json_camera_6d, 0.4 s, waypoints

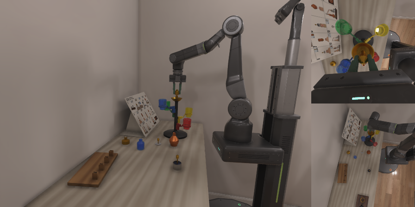R 146 -75 1227, -2 98 18, 100 4 -8, 27. Base. Camera 450, 2 -98 -18
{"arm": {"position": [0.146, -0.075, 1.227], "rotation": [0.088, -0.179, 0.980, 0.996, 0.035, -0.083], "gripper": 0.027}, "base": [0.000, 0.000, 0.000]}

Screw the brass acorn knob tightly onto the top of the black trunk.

{"arm": {"position": [0.147, -0.075, 1.227], "rotation": [0.861, -0.078, 0.503, 0.509, 0.165, -0.845], "gripper": 0.000}, "base": [0.000, 0.000, 0.000]}
